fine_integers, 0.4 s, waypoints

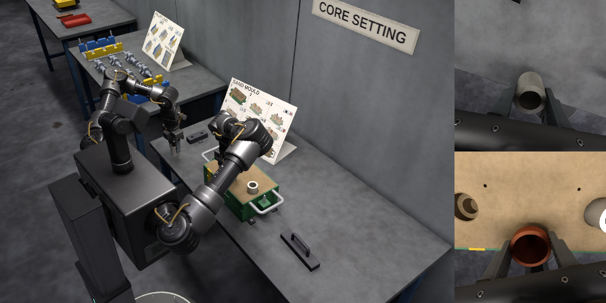R 493 26 143, 1 0 -100, 17 -99 0, 57. L 464 396 80, 0 0 -100, 4 -100 0, 43. Base. Camera -273 -902 1269, 49 59 -64, 77 -64 -1
49257,2588,14299,-31293,-2675,-96,5720,46429,39551,7960,-31384,-633,-54,4298,0,0,0

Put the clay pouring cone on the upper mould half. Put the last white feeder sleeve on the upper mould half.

49265,2604,14284,-31291,-2510,50,7020,46794,38424,8852,-31364,-1318,-45,2959,-23,0,0
